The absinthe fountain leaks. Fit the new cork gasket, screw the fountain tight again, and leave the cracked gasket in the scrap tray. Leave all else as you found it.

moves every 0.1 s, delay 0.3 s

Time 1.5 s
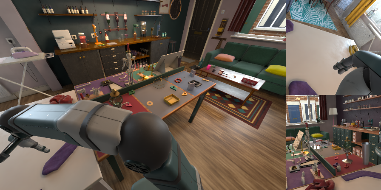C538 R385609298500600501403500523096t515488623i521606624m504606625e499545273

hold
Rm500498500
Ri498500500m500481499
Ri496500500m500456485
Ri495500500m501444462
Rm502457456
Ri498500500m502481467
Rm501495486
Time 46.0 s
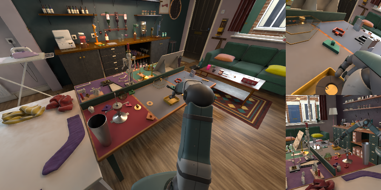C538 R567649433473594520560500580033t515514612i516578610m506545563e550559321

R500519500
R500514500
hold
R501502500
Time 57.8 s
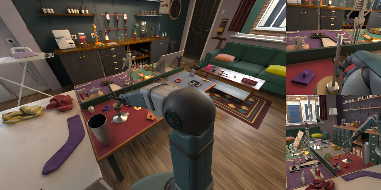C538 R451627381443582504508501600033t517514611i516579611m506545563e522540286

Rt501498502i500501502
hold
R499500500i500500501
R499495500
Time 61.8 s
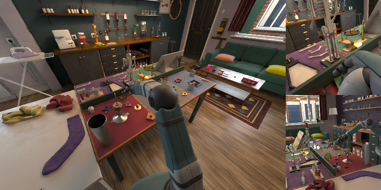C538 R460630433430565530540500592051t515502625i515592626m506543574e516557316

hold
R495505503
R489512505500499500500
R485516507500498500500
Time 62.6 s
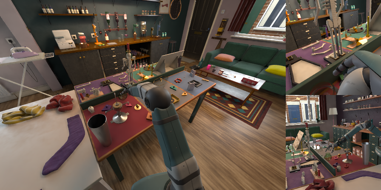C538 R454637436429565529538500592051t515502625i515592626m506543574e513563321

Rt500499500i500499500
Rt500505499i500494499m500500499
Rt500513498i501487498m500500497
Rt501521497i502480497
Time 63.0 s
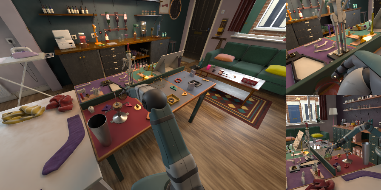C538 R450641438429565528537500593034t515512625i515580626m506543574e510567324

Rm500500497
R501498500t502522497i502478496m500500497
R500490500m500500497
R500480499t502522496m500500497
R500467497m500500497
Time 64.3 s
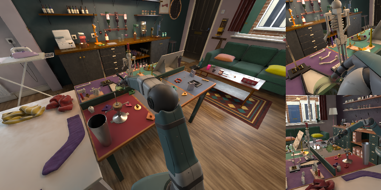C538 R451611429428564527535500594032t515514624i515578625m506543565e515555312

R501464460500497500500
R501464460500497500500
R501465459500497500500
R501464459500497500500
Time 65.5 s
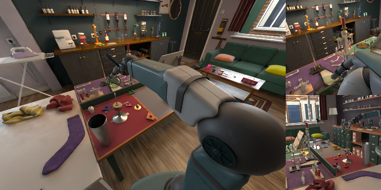C538 R453569384426564519525499597032t515514624i515578625m506544563e533536270

hold
hold
hold
R500509499
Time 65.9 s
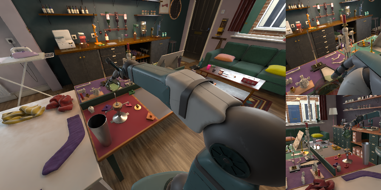C538 R453573380425564518523500597032t515514624i515578625m506544563e535536267

R499520498
R499531498
R500538500
R500542500
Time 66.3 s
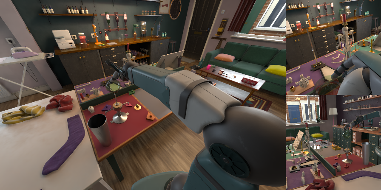C538 R453575380425564518523500597032t515514624i515578625m506544563e535536268

R500541500
R500533499
R501523500
R501515500
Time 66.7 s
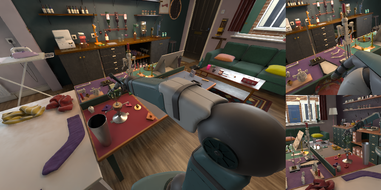C538 R453589380425564518523500597032t515514624i515578625m506544563e533536270

R500511500
R500510500
R500508500
R501504500
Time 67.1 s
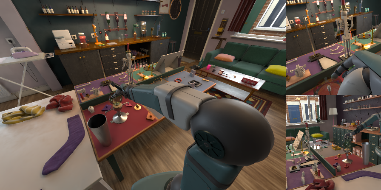C538 R453601380425564518523500597032t515514624i515578625m506544563e531537273

Rt503522496m500501499
hold
hold
Rt501511499i501489499
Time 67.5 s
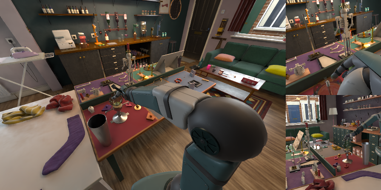C538 R453604380425564518523500597032t515514624i515578625m506544563e531537274

Rt499500500i500499500m500499501
R499499500t500498500i500502500
R499498500t500496500i500504500
Rt500490500i500510500m500499503
R500499500500500500500t500488500i500514500m500500506
Rt500492500i500509500m500500506
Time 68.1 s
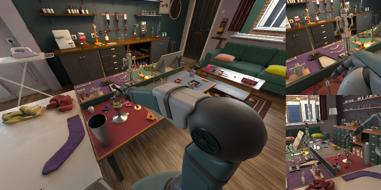C538 R453604380425564518523500597035t516512624i515581625m506544563e531537274

Ri500503500m500500506
R501498499m500500505
R505491498m500500504
R510482498500501500500m500500503
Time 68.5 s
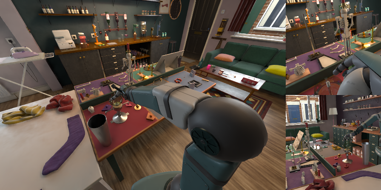C538 R453603380425564518523500597052t516502625i515593626m506544568e531537274

R517478500500503500500
R523481503500504500500t500505500i500495500
R529496510500506500500t500511500i500489500
R535513516500508500500t500511500i500489500
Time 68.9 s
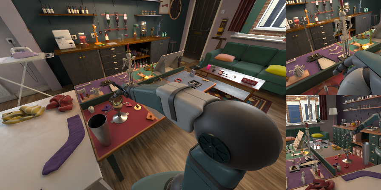C538 R455598379426564519524500597052t516501625i515592626m506544574e532536271

R538526521500509500500t500502500i500499500
R540531522500509500500t500509499i501492499m500500498
R540532523500510500500t499500500i500498500m500499500
R540533523500509500500t500508499i500490499m500500498
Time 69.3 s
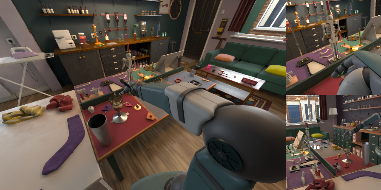C538 R468599384428564526534500594037t516511625i515582626m506544574e535536268

R538536523500509499500t499500500i499501500m500500501
R534540523500508499500
R526545521500506500500
R518549519500505500500
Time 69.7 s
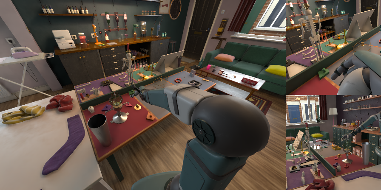C538 R484613394432564535546500589030t515515624i516577625m506543573e533537275

R510549516t500499500
R504546513
R499537508
R498525505
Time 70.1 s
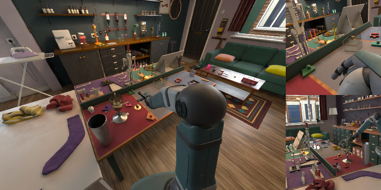C538 R493632403435564540553500585032t515515624i515580625m506544574e530541291

R498512502
R500504500500500500500
R500500500
hold
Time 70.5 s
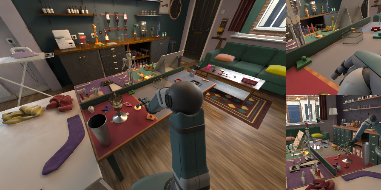C538 R493646406435564540553500585032t515514624i515580625m506544574e527547304

R500500501
R497506502500499500500
R493513504
R491518506500498500500
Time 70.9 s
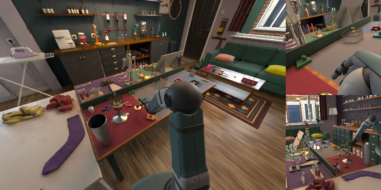C538 R493647406435564540553500585033t515514624i515580625m506544574e527547305

R491519506t500506500i500494500
R492516505t500512500i500488500
R494513503500499500500t500512500i500488500
R496507501t500511500i500488500
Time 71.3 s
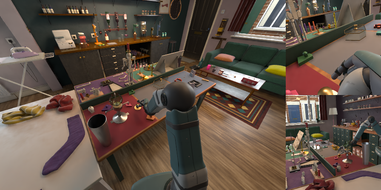C538 R490652408434564539551500586032t515514624i515580625m506544574e525550309

Rt500503500i500495500
R500500500t500500499
Rt501505498i502493498m500500498
Rt501511497i502489496m500500497
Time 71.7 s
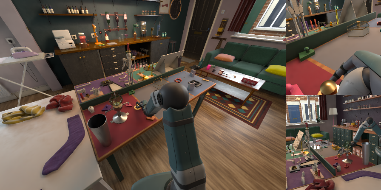C538 R488657409434564538550500587017t515525624i515569626m506544574e523553314

Rm500500497
R500498500t501513497i501489497m500500497
R500489500t501512498m500500497
R500477500m500500497
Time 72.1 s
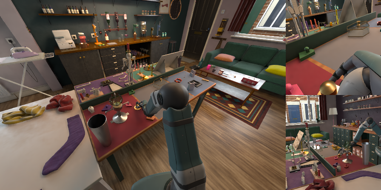C538 R488657409434564538550500587016t515524624i516567625m506544572e523553314

R500462500m500500497
R500450500
R500443499m500500497
R499442498
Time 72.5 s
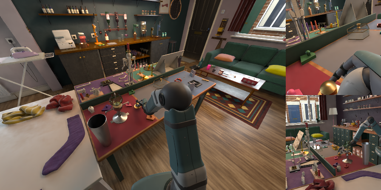C538 R488651409434564538550500587016t515525624i515567625m506544568e524551311

R495443496500499500500m500500497
R491443493500498500500
R486445488500497500500
R481448485500495500500m500501499
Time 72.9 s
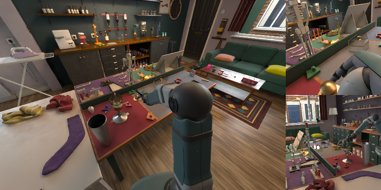C538 R487627408434564538550500587016t515525624i515567625m506544565e528543297

R475452481500494500500
R471456477500493500500
R466462473500492500500
R463466471500491500500
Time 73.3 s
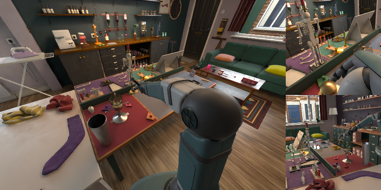C538 R481605403432565535545500589016t515525624i515567625m506544563e531538283

R461471469500490500500
R461475469500490500500
R466486473500492501500
R472498479500493501500
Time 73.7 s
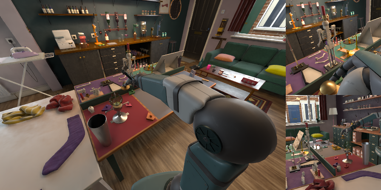C538 R467589392429565527535500594016t515525624i515567625m506545563e533537273

R482510486
R491516493500498500500
R496512497
R498504499
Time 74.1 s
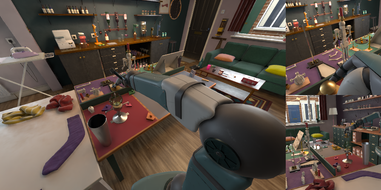C538 R454585381426565519524500597016t515525624i515567625m506545563e534536269

R500500499500500500500
hold
R500500500
R501503500499501501500
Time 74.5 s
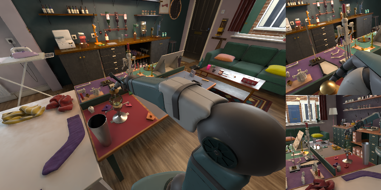C538 R453589380426564518523500597016t515525624i515567625m506545563e533536270

R501507500498501501500
R501508500499501501500
R501507500
R501507500
R500507500
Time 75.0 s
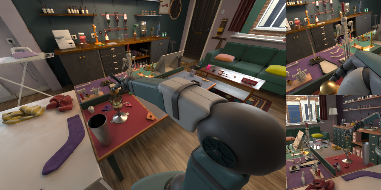C538 R453590380425564517524501597016t515525624i515567625m506545563e533536270

R500504500
hold
hold
R500501500t501509498i501492498
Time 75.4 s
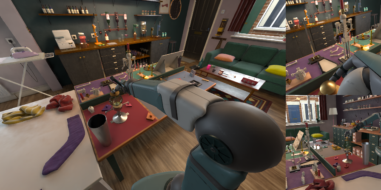C538 R453594380425564518524501597016t515525624i515567625m506545563e532536271

Rt500503500i500497500
R500502500t500499500i500501500
R500502500500500499500t500497500i500503500
R500502500500498495500t500495500i500505500
R499500501501495491500t500489500i500512500m500499505
R498499501502492488500t500491500i500510500m500498507
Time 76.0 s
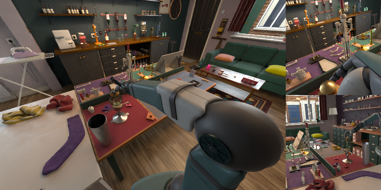C538 R453594380425564518524501597018t515523625i515568625m506545563e532536271

R498499501503490486500t500494500m500498508
R498500501503489484500m500500506
R497500501503489484500m500501504
R497500501503488485500
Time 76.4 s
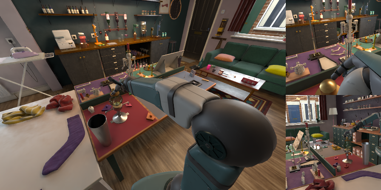C538 R453595380432572514517498598031t515515625i515578625m506543567e532537272

R497500500502488485500t500501500m500500502
R497500501502488485500m500500501
R497500501502487486500
R497501500502487486500
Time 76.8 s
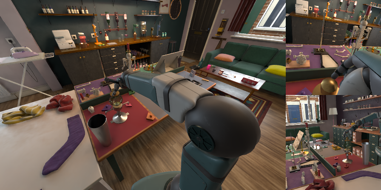C538 R453596381450586507497491600034t515513625i515580625m506544573e530537275

R497501500502487486500
R497501501502487487500
R497501501502486487500
R497500500502486487500
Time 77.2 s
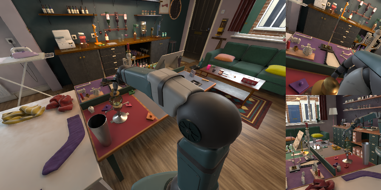C538 R452596381469595501477491597033t515514625i515580625m506543574e527538279

R497501500501486487500
R497501500501486488500
R497502501501488490500
R497503502501492494500
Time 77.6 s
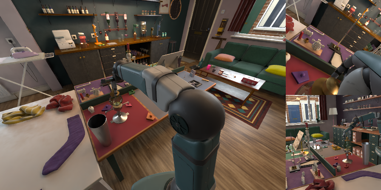C538 R452597381485599500458494591033t515514625i515580625m506543574e524539283

R495505502
R486505500500498500500
R477505499500497500500
R473505505500497500500
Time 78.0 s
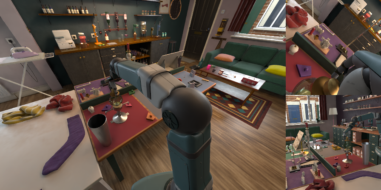C538 R451598382500600500443500582033t515513624i515580625m506543574e521541287

R476504514t503508500
R485504524500501501500t501513500
R497504529501503501500t496516500
R511503527501504501500t492515499
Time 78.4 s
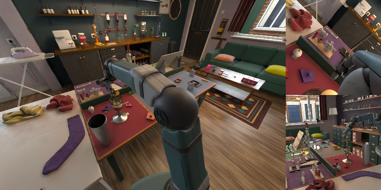C538 R443598383501600499440501580044t517503624i515580625m506543574e517543291

R522503520501504500500t488507499
R527503507501504500500t490499500
R527501495501503501500t491495500
R522501484t494491501
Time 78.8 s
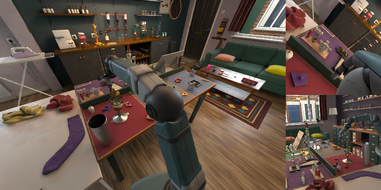C538 R443599393500600499443501582024t521523623i515580625m506543574e513547298

R513501476t498487502
R500501473500498500500t503486502
R489502475500496500500t506487502
R479503483500495500500t509491501
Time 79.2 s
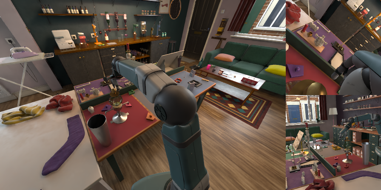C538 R452599390500600500446500584023t507524622i515580625m506543574e518544294

R475503492499496500500t510496501
R474504503499497500500t510499501
R476503513t509504501
R485503522501501501500t505510501
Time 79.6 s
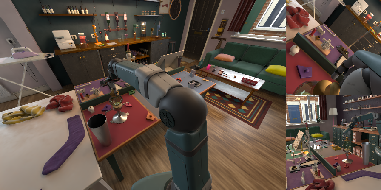C538 R448598382500600500441500581039t509508624i515580625m506543574e519541288

R496503528501503501500t500514501
R510502527501504501500t496514500
R521503521501505501500t490511500
R529504508501505500500t489503500
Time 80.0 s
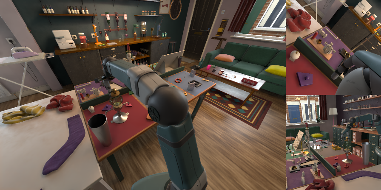C538 R441598388501600499440501580042t528504624i515580625m506543574e514545295

R529503495501503500500t488496500
R521501482t488490500
R512501474t492485501
R500501472500498500500t499483502
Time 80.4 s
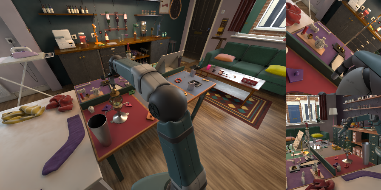C538 R449599394500600499446501584019t521527623i515580625m506543574e515546298

R489502475500496500500t505486502
R479503483500495500500t507491501
R475503492499496500500t508495501
R474503503499497500500t509498501
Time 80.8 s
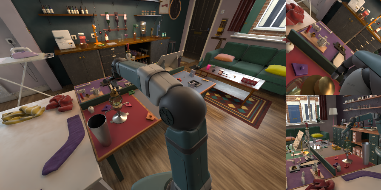C538 R452599385500600500444500583033t506514623i515580625m506543574e520542290

R476503513t508504501
R485503522501501501500t506510501
R496503528501503501500t500515501
R510502527501504501500t495517500
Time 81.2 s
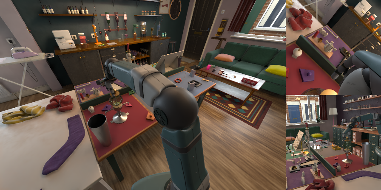C538 R444599382501600499440501580046t513501624i515580625m506543574e517543291

R521503521501505501500t489514500
R529504508501504500500t487505500
R529503495501503500500t487497500
R521501482t488491501
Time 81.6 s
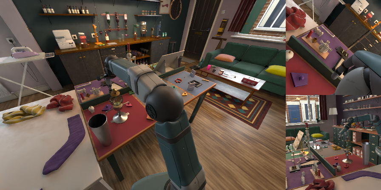C538 R443599393500600499444501583028t528519624i515580625m506543574e513547298

R512501475501499500500t492486501
R500501472500497500500t498484502
R491501474500496500500t504486501
R492498483t507491501
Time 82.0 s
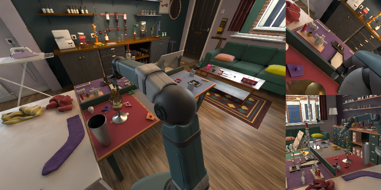C538 R452599391500600500447500585019t511527622i515580625m506543574e518544294

R499496491t509494501
R502496496t508497501
Rt504503501
Rt501505500
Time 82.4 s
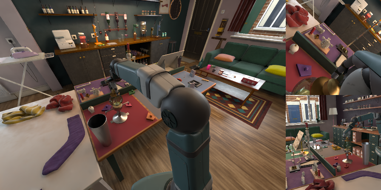C538 R451599382501600500443500582036t509511624i515580625m506543574e521541288

Rt500505500
R500500500
R498503502t500502500
R495506503
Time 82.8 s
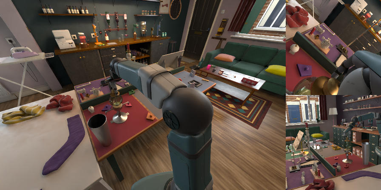C538 R451598381500600500443500582035t515512624i515580625m506543574e521541286

R488506500500498500500
R481504497500497500500
R477504502500497500500
R477504509500498500500t503506500
R482504517t501510500
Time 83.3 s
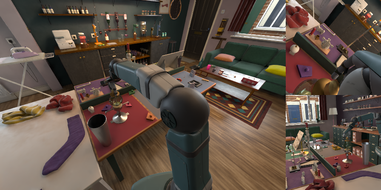C538 R449599381500600500442500582035t514511624i515580625m506543574e520541288

R489503523501501501500t498513500
R500503525501502501500t493513499
R510503524501503500500t491510499
R518503518501504500500t490502500
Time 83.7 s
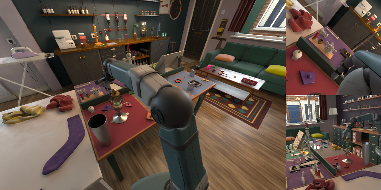C538 R442599383501600499440501580042t519505624i515580625m506543574e515544294

R522501511501504500500t492498500
R525500500501503500500t493495500
R524500494500503500500t495492501
R518496496t498489501
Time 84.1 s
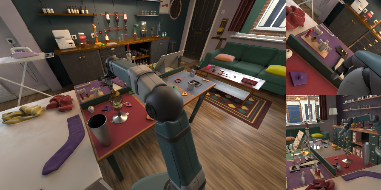C538 R444600393500600499444500583024t517523623i515580625m506543574e513547298

R509492502500502500500t501488501
R492492511500500500500t503491501
R476495514500497500500t504497500
R465499502500495500500t504501500
